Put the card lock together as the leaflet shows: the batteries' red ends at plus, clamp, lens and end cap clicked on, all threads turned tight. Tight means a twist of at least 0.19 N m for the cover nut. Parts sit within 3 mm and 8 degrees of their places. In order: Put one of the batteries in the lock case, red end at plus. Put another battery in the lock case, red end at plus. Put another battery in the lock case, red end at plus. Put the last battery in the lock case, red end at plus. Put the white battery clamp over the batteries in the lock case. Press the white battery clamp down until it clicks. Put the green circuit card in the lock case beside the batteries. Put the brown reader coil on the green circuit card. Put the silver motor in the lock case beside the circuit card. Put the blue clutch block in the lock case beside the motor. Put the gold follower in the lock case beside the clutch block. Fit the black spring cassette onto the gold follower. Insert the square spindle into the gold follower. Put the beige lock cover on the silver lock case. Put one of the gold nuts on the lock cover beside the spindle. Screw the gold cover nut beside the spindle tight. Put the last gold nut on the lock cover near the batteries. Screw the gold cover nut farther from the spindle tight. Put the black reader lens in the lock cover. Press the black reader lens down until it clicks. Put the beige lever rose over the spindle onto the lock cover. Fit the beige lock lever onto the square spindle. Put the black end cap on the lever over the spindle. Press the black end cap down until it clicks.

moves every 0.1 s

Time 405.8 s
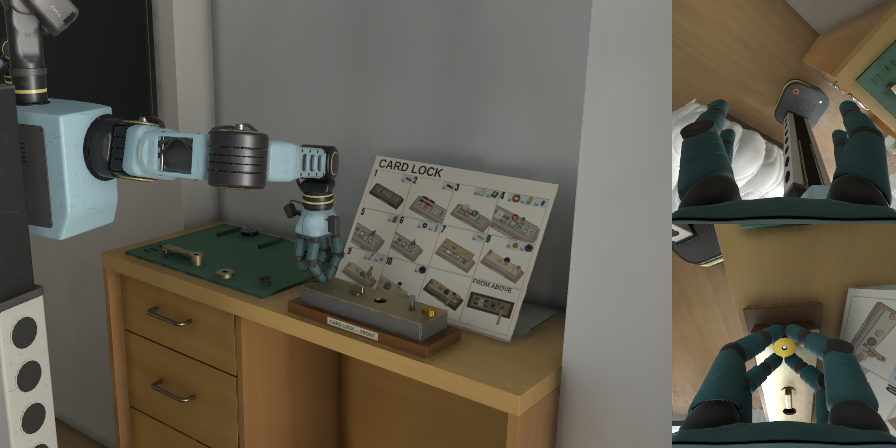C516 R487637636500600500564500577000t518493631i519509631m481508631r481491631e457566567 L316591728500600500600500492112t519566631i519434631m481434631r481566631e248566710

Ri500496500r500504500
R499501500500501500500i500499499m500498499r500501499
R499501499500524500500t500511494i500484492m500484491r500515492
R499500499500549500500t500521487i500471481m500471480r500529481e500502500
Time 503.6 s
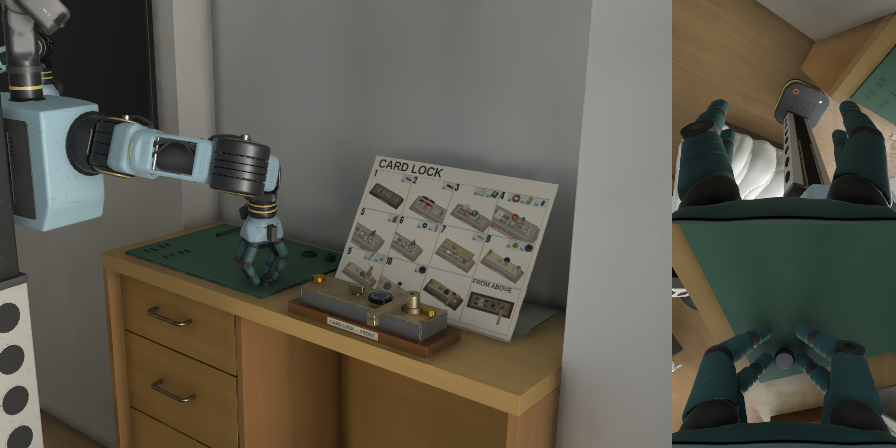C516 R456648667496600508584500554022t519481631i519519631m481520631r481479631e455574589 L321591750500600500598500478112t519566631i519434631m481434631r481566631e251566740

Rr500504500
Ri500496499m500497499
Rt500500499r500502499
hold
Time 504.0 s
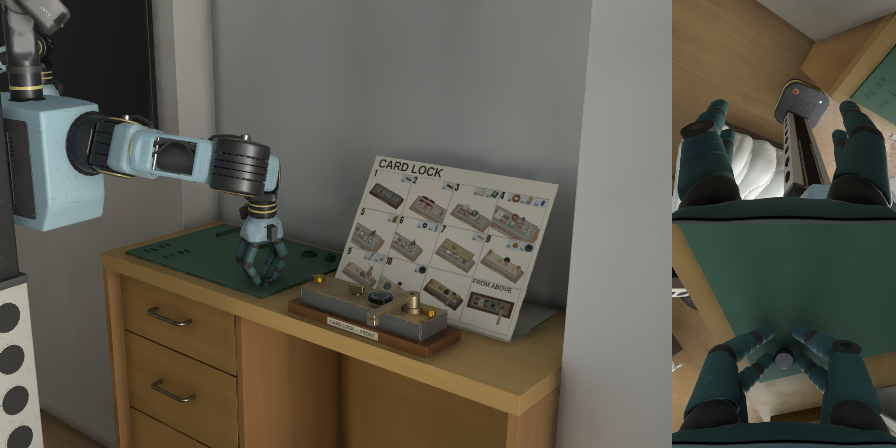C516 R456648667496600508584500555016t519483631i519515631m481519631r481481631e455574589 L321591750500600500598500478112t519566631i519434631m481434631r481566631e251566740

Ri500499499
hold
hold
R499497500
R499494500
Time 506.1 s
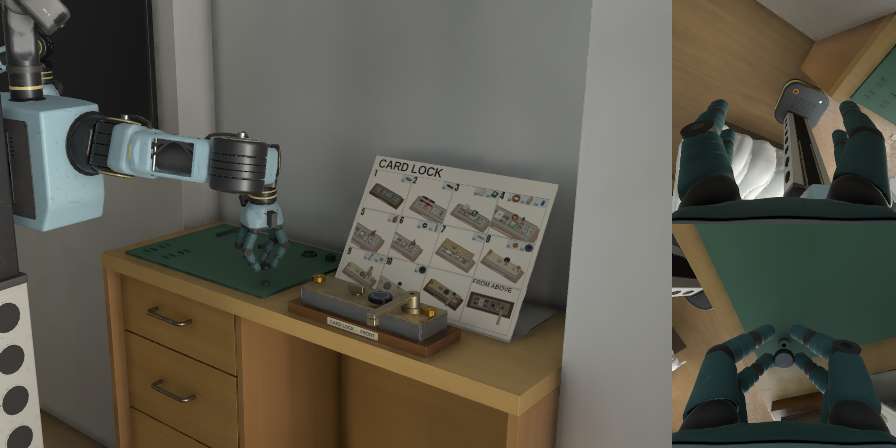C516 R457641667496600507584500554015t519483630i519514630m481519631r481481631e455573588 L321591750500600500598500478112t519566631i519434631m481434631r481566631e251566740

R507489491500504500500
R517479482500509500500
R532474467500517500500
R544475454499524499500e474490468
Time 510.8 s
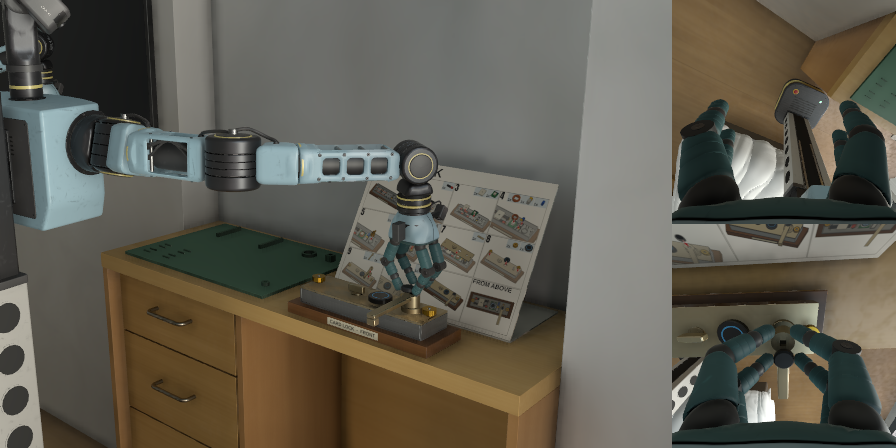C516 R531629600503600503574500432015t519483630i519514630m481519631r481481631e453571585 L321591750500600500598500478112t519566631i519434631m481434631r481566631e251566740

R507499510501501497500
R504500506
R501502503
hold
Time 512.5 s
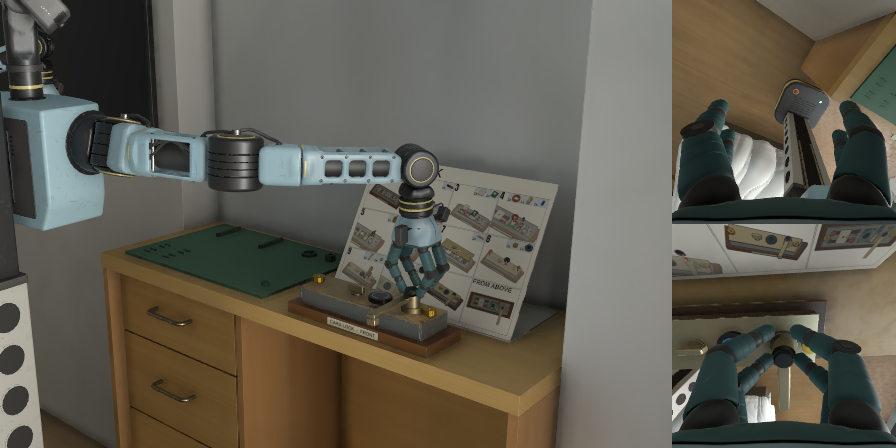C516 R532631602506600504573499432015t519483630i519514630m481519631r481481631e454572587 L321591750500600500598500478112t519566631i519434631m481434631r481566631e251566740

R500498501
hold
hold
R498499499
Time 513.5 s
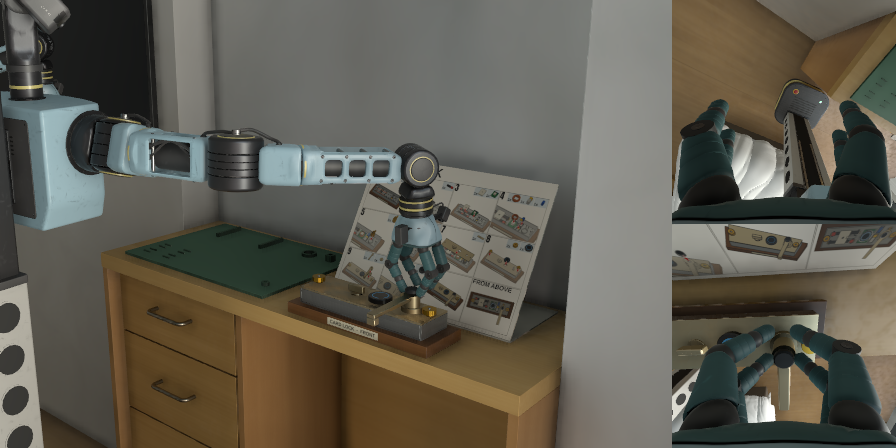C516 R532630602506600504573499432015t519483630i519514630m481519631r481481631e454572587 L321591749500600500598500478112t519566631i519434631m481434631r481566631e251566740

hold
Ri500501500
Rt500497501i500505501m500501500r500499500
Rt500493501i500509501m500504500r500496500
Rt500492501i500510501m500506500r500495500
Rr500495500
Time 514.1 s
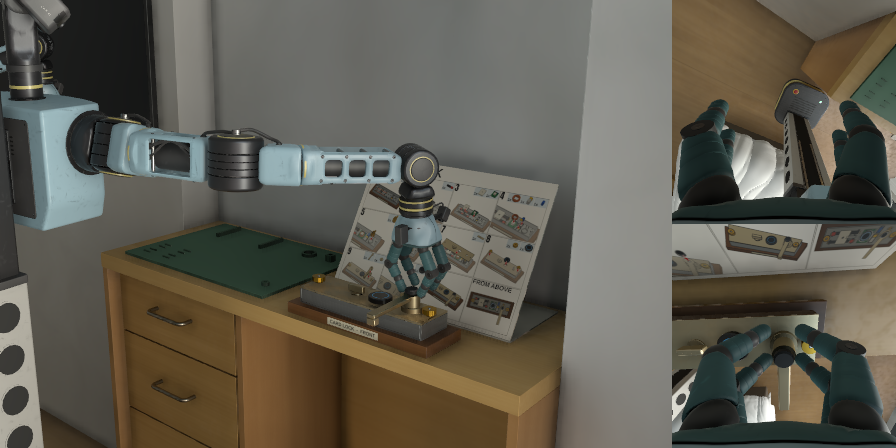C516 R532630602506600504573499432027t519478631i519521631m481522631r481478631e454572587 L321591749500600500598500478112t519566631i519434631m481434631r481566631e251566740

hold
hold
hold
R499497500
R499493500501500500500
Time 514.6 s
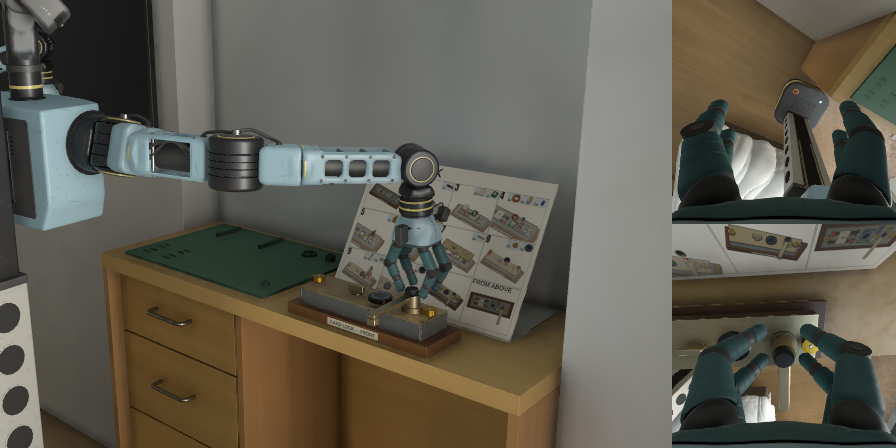C516 R532630602506600504573499432034t519475631i519525631m481525631r481475631e454572587 L321591749500600500598500478112t519566631i519434631m481434631r481566631e251566740

R499489501502500500500
R498487500
R498489500502500500500
R498492500
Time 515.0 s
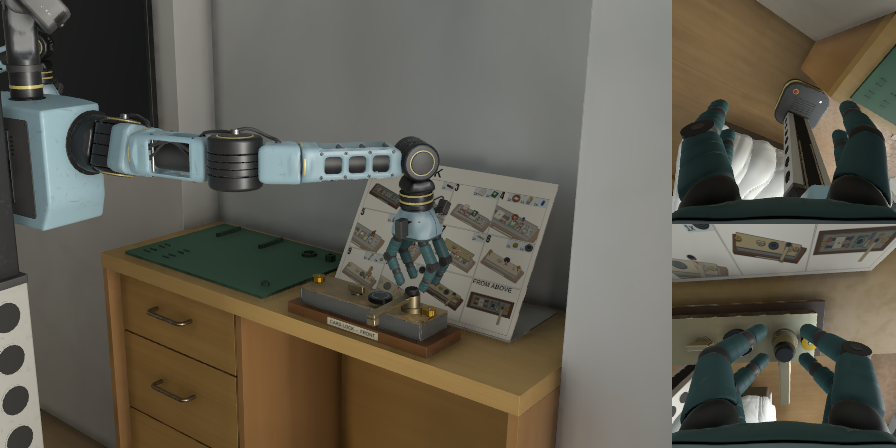C516 R532627602505600506573500432034t519475631i519525631m481525631r481475631e454571586 L321591749500600500598500478112t519566631i519434631m481434631r481566631e251566740

hold
hold
Rt500505500i500495500m500495500r500504500
hold
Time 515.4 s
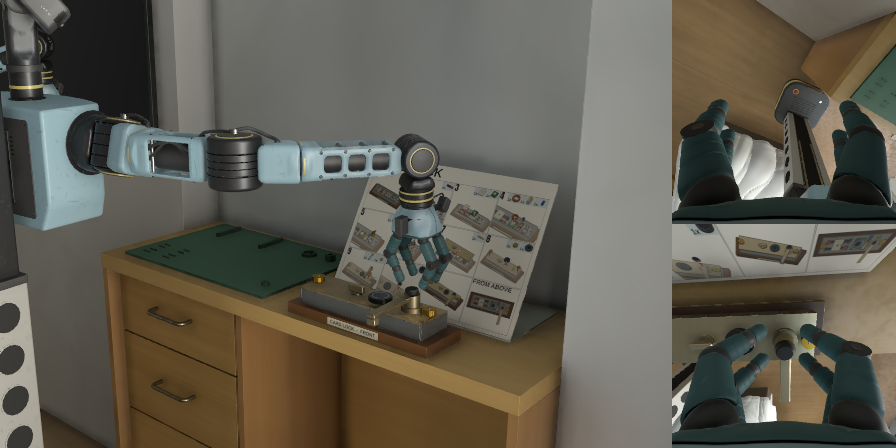C516 R532626602506600507573501432033t519476631i519524631m481525631r481475631e454571586 L321591750500600500598500478112t519566631i519434631m481434631r481566631e251566740

Rt500505500i500495500r500504500
Rt500505500i500495500m500495500r500504500
Rt500505500i500495500m500495500r500504500
Rt500505500i500495500m500495500r500504500
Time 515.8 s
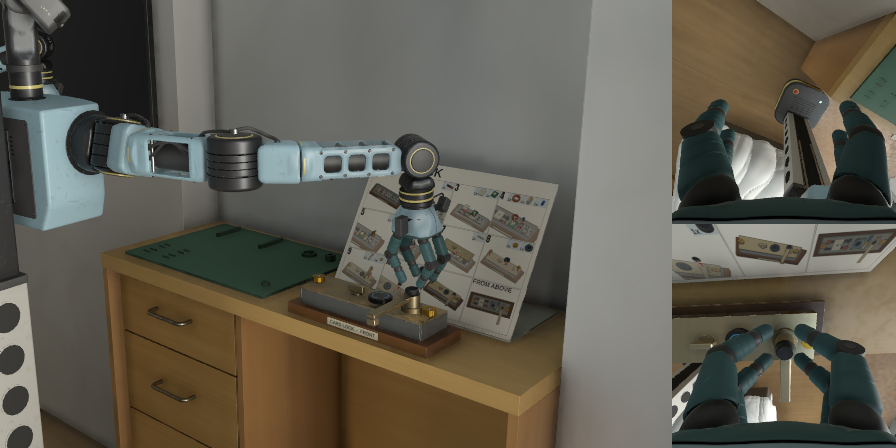C516 R532626602505600507573501432020t519482631i519518631m481518631r481480631e454571586 L321591749500600500598500478112t519566631i519434631m481434631r481566631e251566740

Rt500505500i500495500m500495500r500504500
Rt500505500i500495500m500495500r500504500
Rt500505500i500495500m500495500r500504500
Rt500505500i500495500m500495500r500504500
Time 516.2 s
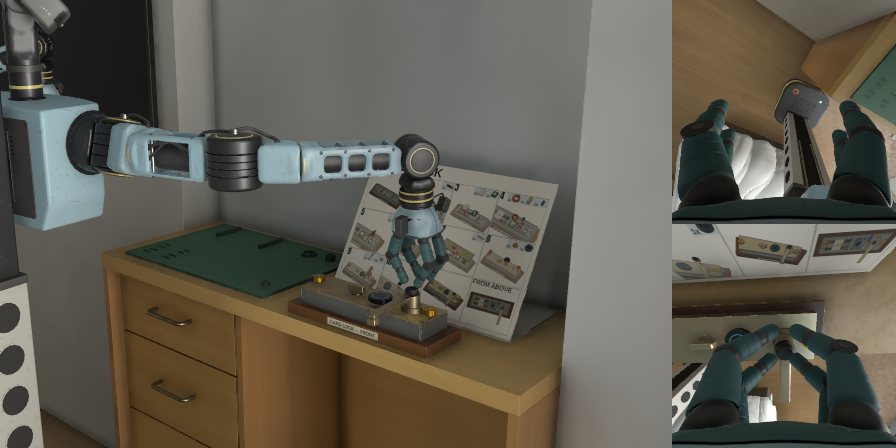C516 R532626602505600507573501432008t519488631i519512631m481513631r481484631e454571586 L321591749500600500598500478112t519566631i519434631m481434631r481566631e251566740

Rt500505500i500495500m500495500r500504500
Rt500505500i500495500m500495500r500504500
Rt500505500i500495500m500495500r500504500
Ri500496500m500495500r500498500
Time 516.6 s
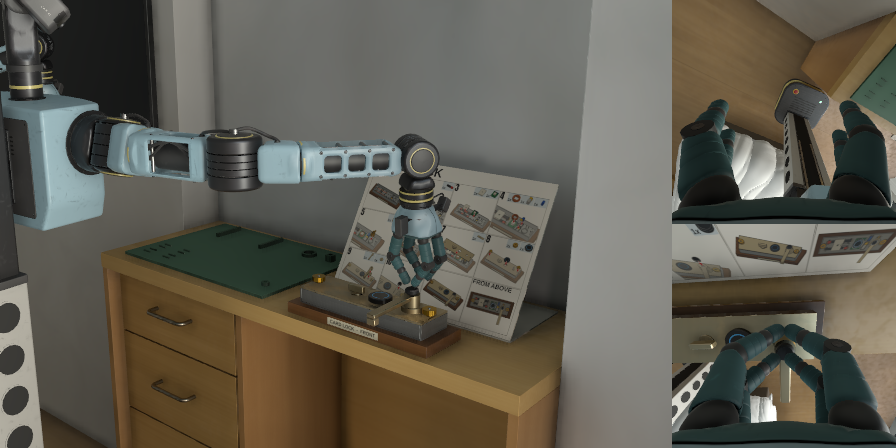C516 R532626602505600507573501432000t519494631i519508631m481508631r481489631e454571586 L321591749500600500598500478112t519566631i519434631m481434631r481566631e251566740

R499500500t500506497i500490496m500491496r500508497
R499502500t500505498i500493497m500495498r500505498
R499505500
R499506500r500504499
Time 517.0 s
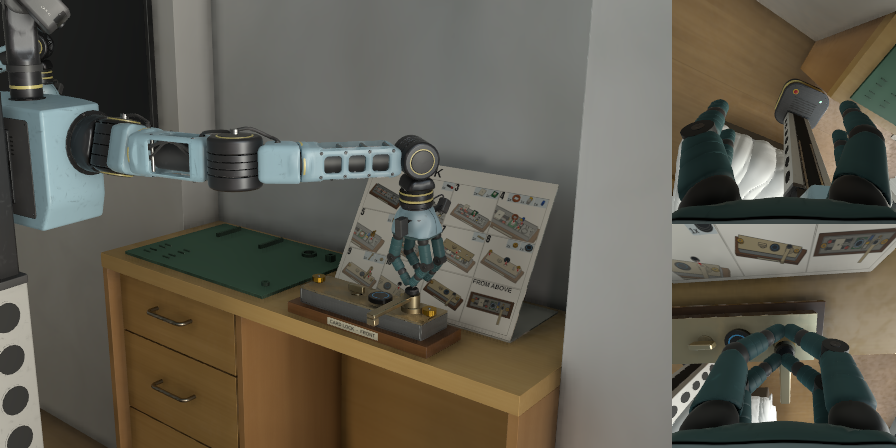C516 R532627602505600507573501432000t519495631i519507632m481504630r481490630e454571586 L321591749500600500598500478112t519566631i519434631m481434631r481566631e251566740

R499507500
R499510500t500504498
R499511500t500503498i500494497
R499511499
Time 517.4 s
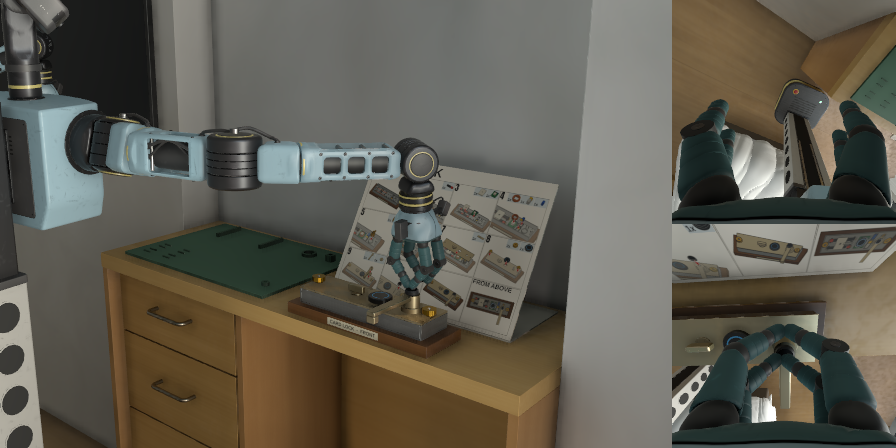C516 R532628603506600506573500432000t519495631i519507631m481504629r481490630e454571587 L320591750500600500598500478112t519566631i519434631m481434631r481566631e251566740

Ri500495497m500498500
hold
hold
R500504499t500503499i500495498
R500498499
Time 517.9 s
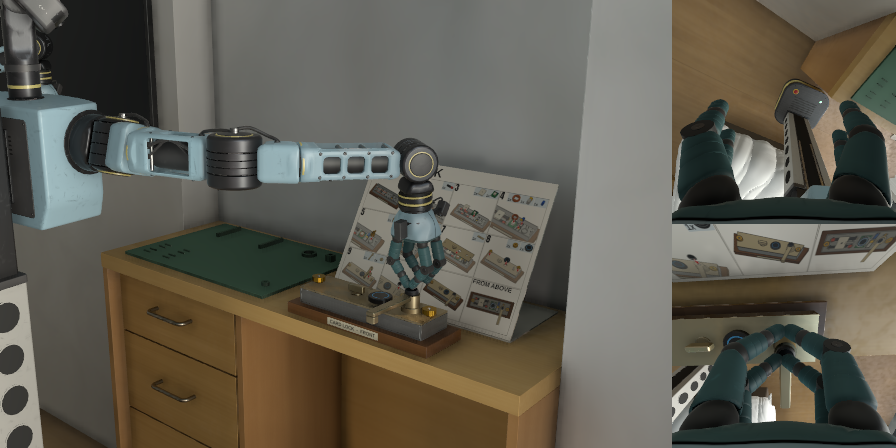C516 R532628603506600506573500432000t519495631i519507631m481504629r481491630e454572587 L320591750500600500598500478112t519566631i519434631m481434631r481566631e251566740

R500495499
R500492499t500502499i500496498
Rt500496500i500501499m500504501r500499500
R498494499t500486500i500512500m500513501r500491500
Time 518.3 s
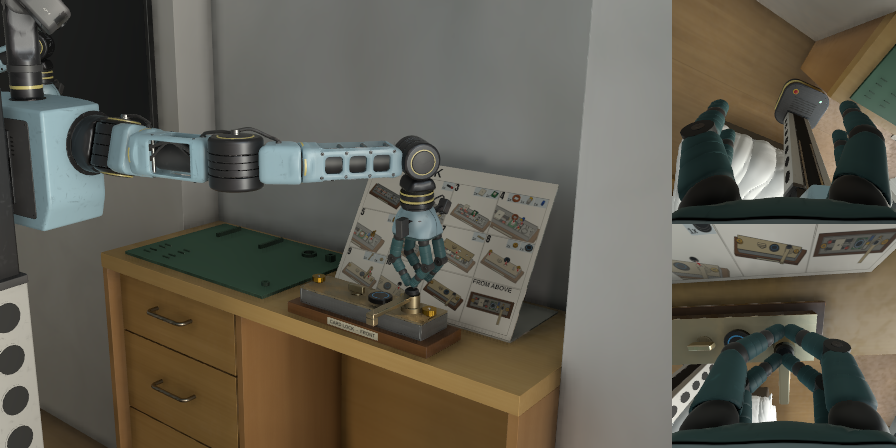C516 R533627602505600507573501432000t519494631i519507631m481505630r481491630e454571587 L321591749500600500598500478112t519566631i519434631m481434631r481566631e251566740

Rt500480500i500519500m500520501r500485501
Rt500483500m500518501r500486501
hold
Rt500497500
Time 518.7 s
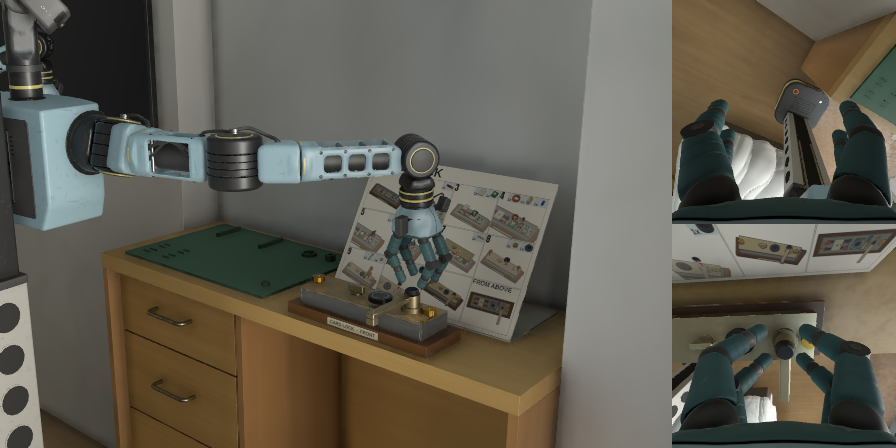C516 R532626602505600507573501432034t519474631i519524631m481523631r481477631e454571586 L321591749500600500598500478112t519566631i519434631m481434631r481566631e251566740

hold
R499500500
R499504500i500499500r500499500
R499508500t500501500
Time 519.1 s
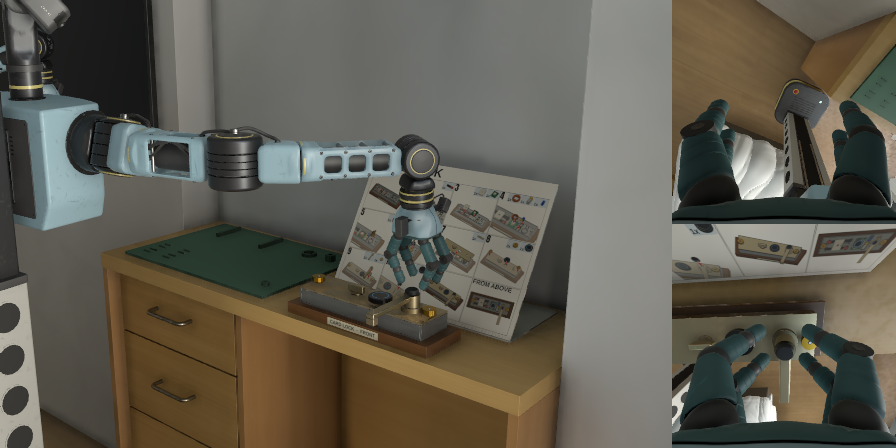C516 R532627602505600507573501432036t519474631i519526631m481525631r481475631e454571586 L321591749500600500598500478112t519566631i519434631m481434631r481566631e251566740

R499510500
R498510500
hold
hold
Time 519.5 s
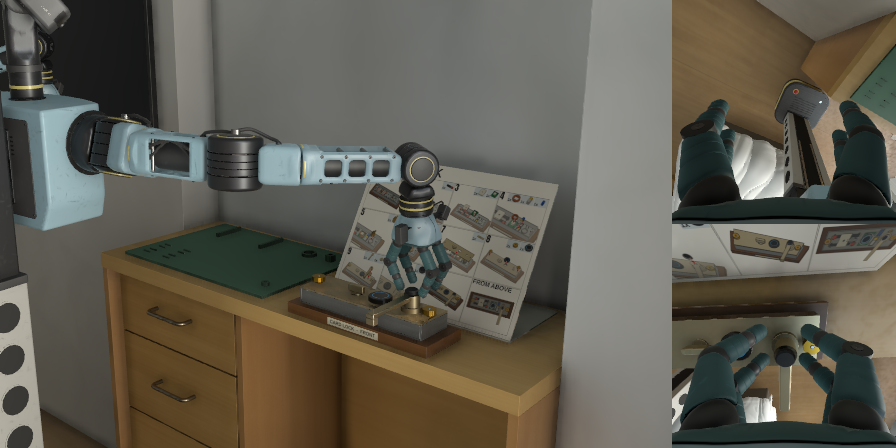C516 R532630602505600507573501432035t519475631i519525631m481525631r481475631e454571586 L321591749500600500598500478112t519566631i519434631m481434631r481566631e251566740

R499500499
Rt500505500i500496500m500494500r500505500
hold
Rt500505500i500496500r500505500
Rt500505500i500496500m500494500r500505500
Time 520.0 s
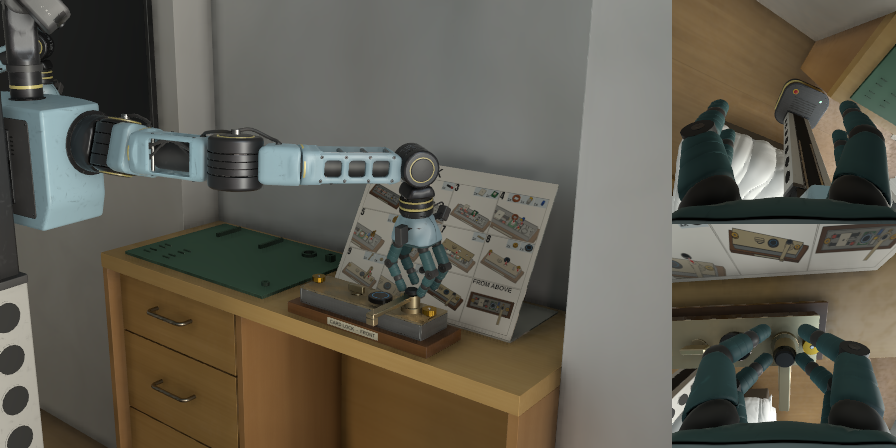C516 R532630602505600507573501432027t519479631i519522631m481520631r481479631e454571586 L321591749500600500598500478112t519566631i519434631m481434631r481566631e251566740

Rt500505500i500496500r500505500
Ri500496500m500499500
Rt500501500i500499500m500496499r500503499
Rt500502499i500497499m500493498r500506498
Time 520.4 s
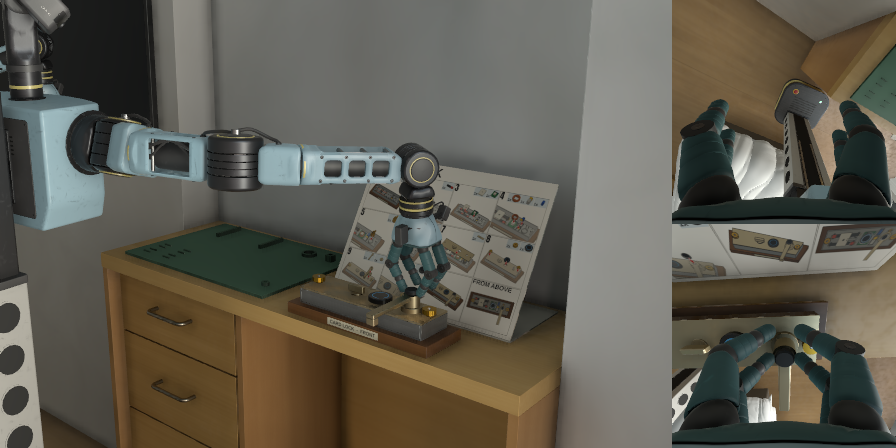C516 R532630602505600507573501432018t519484631i519518631m481520632r481481632e454571586 L321591750500600500598500478112t519566631i519434631m481434631r481566631e251566740

Rt499500500i500498500m500496499r500503499
R499498500t500500501m500496499
Rt500499501m500495499r500503500
R499496500r500504499
R499495500m500494498r500505499
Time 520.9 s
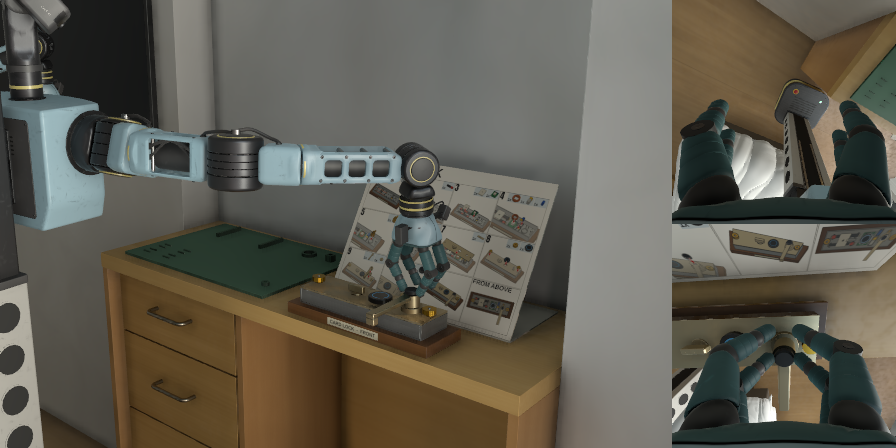C516 R532630602505600507573501432017t519484632i519516631m481519632r481481632e454571587 L321591749500600500598500478112t519566631i519434631m481434631r481566631e251566740

R499495500
R498495500m500493498r500506498
R498496500r500507498
Rm500493498
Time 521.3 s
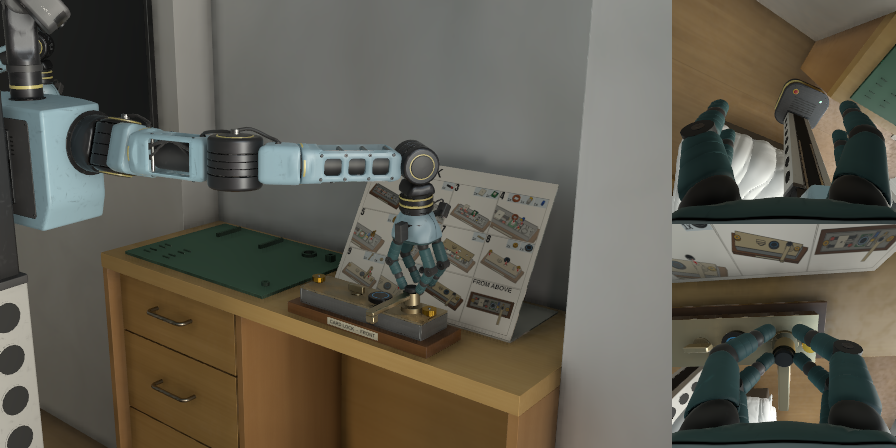C516 R532629602506600507573501432017t519484632i519516631m481518632r481481632e454571586 L321591749500600500598500478112t519566631i519434631m481434631r481566631e251566740

Rr500508498
R499498500m500492498
Rr500509497
Rm500491497
R499499500r500510497
R498501500
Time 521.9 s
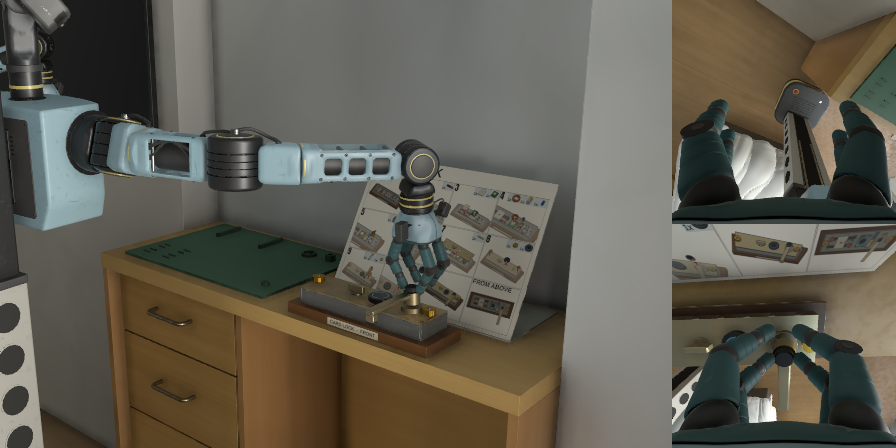C516 R532629602505600507573501432017t519484632i519516631m481518632r481482632e454571586 L321591749500600500598500478112t519566631i519434631m481434631r481566631e251566740

R498503500m500490497r500510497
R498504500
Rm500489496r500511496
R499501500
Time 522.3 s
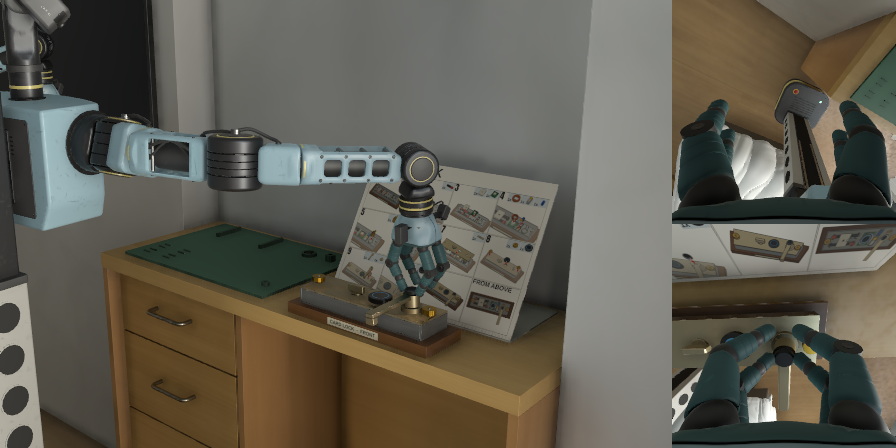C516 R532630602506600507573501432017t519484632i519516631m481518632r481482632e454571586 L321591749500600500598500478112t519566631i519434631m481434631r481566631e251566740

Rr500512496
Rm500488496
Rr500512496
Rr500513496
Rt500494499i500506500m500493496r500507496
Rt500491499i500509500m500498496r500503496
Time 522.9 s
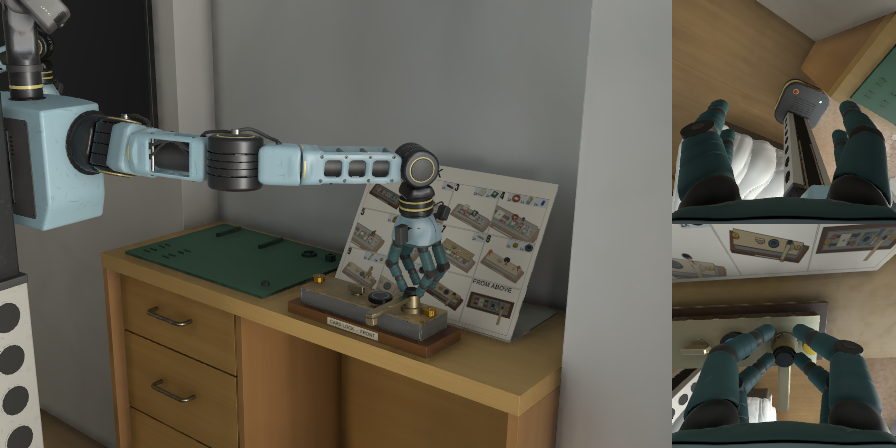C516 R532630602505600507573501432021t519481631i519518631m481519631r481482631e454571586 L321591749500600500598500478112t519566631i519434631m481434631r481566631e251566740

Rm500499497r500501497
Rm500499497r500500497
Rm500500498r500499498
Rm500501499r500498499
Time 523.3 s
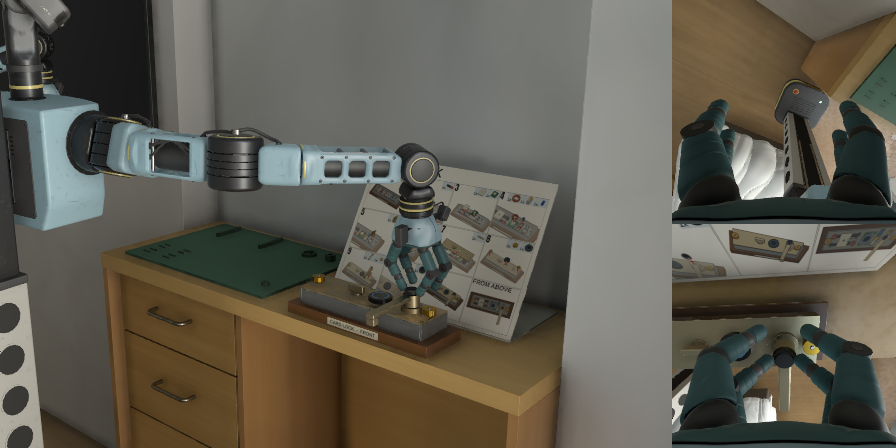C516 R532630602505600507573501432034t519475631i519525631m481520629r481480628e454571586 L321591749500600500598500478112t519566631i519434631m481434631r481566631e251566740

Rm500502500r500498500
R499495499m500503501r500496502
R498491499m500504502r500496502
R498484499m500504502r500496502
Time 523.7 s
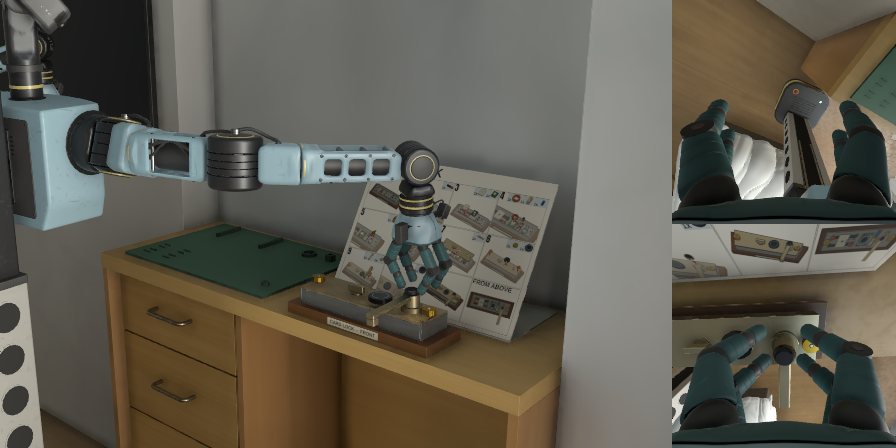C516 R532629602505600507573501432034t519475631i519525631m481523630r481477630e454571586 L321591750500600500598500478112t519566631i519434631m481434631r481566631e251566740

R496479497m500503502
R490481490499500500500e493499489
R482486481498499501500e487499482
R471493468497499503500t500504499i500494499m500494499r500505499
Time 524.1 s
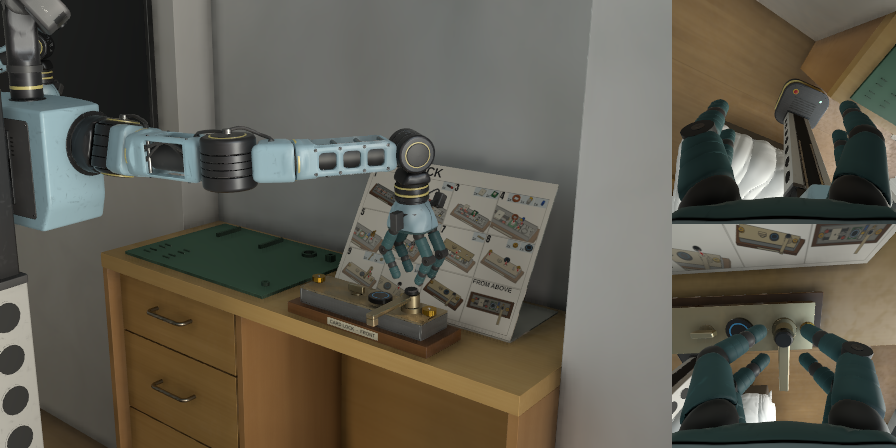C516 R529623599505600505573500432034t519475631i519525631m481525631r481475631e451571583 L321591750500600500598500478112t519566631i519434631m481434631r481566631e251566740

R464498460496498504500t500499500i500500501m500499500r500499500
R463502459496498504500t500504500i500493499m500493499r500507499
R467504464497498504500t500499501i500502501m500502501r500499501
R476505474498499503500r500499501
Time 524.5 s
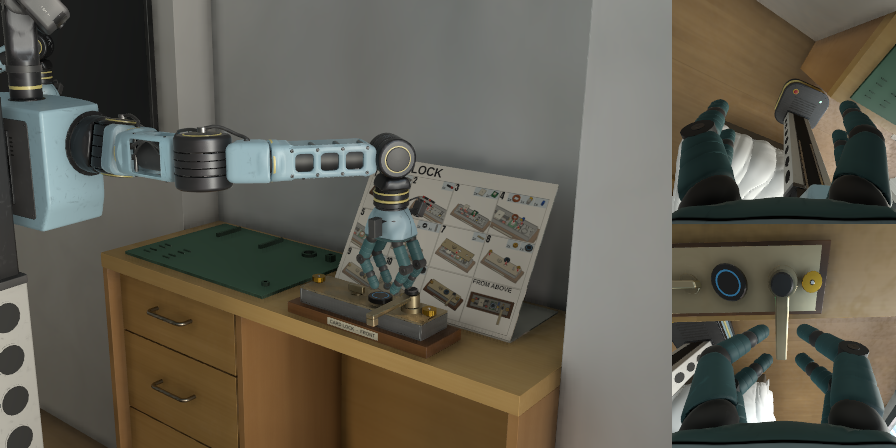C516 R518624586502600501575500434029t519477631i519522631m481521631r481479630e443569574 L321591749500600500598500478112t519566631i519434631m481434631r481566631e251566740

R485506483
R492506492499500502500m500502500
R496506497
R498504499
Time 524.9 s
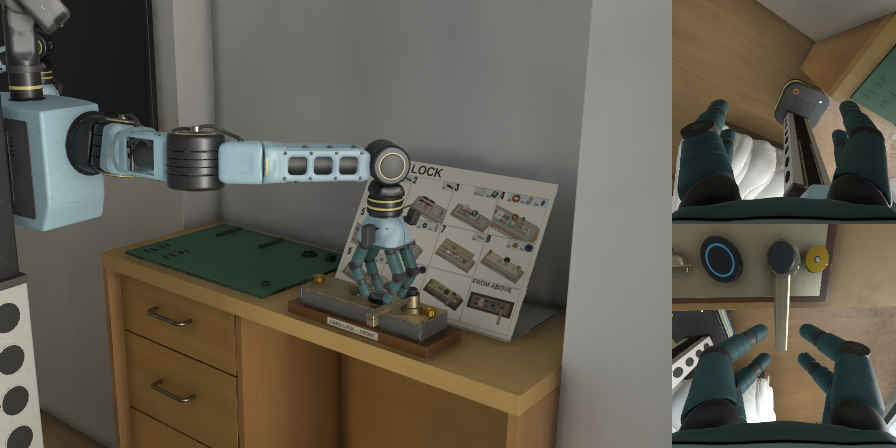C516 R516626583500600500575500434032t519476631i519524631m481524631r481477631e440568572 L321591749500600500598500478112t519566631i519434631m481434631r481566631e251566740

hold
R499501499
hold
hold
hold
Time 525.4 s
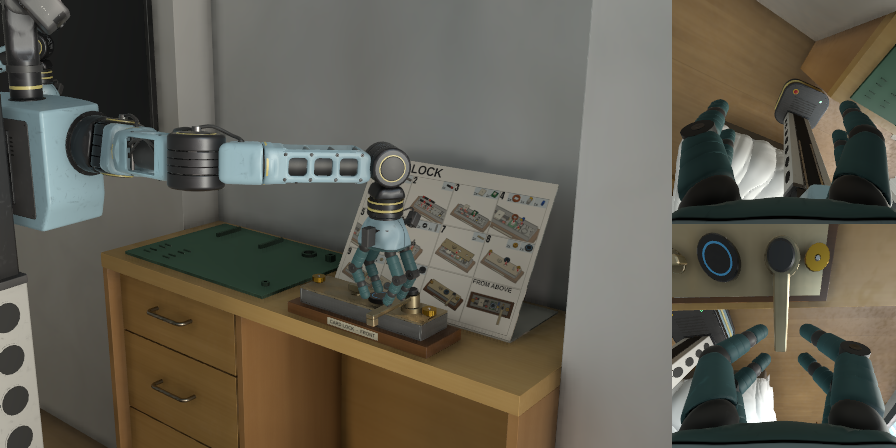C516 R516627583499600500575501434032t519476631i519524631m481524631r481476631e440568572 L321591749500600500598500478112t519566631i519434631m481434631r481566631e251566740

R499506500500499499500
R499513500
R499517500
R499517500
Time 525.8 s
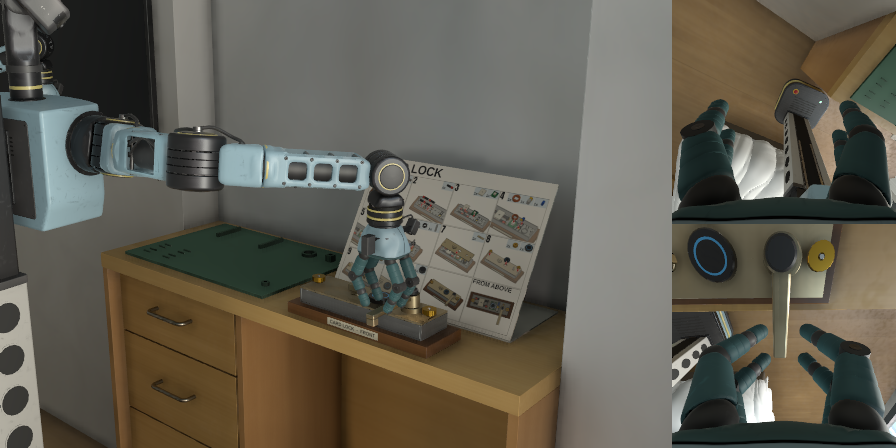C516 R516631583500600500575500434032t519476631i519524631m481524631r481476631e440568572 L321591749500600500598500478112t519566631i519434631m481434631r481566631e251566740

R499514500
R499511500
R499507500
hold
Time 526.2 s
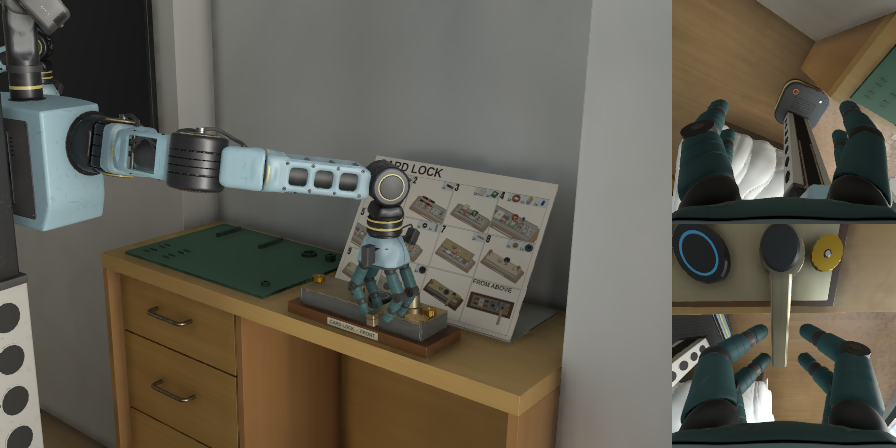C516 R516635583500600500575500434032t519476631i519524631m481524631r481476631e441569572 L321591749500600500598500478112t519566631i519434631m481434631r481566631e251566740

hold
R499499500t500505500i500494500m500495500r500505500
hold
Rt500505500m500495500r500505500
